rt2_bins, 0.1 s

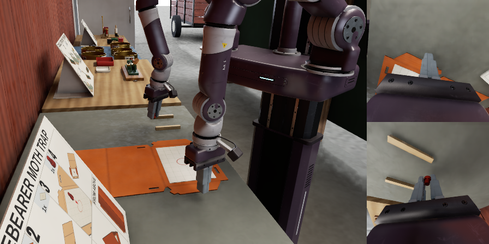R 186 -395 55, 3 -20 -98, 98 19 -1, 17. L 373 64 35, 0 0 -100, 99 -12 0, 0. Base. Camera 890 527 498, -63 -67 -38, -74 67 4

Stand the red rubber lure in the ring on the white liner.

0 136 135 128 128 129 143 225 128 128 128 128 128 128 254 128 128 128
